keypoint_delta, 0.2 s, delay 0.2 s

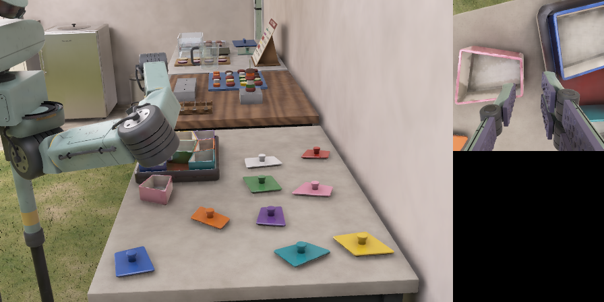R -194 493 1302, 0 100 1, 19 -1 98, 28. Base. Camera 1409, -1 35 94, 100 4 0

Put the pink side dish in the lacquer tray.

R499513492499499498499500498 B500500500
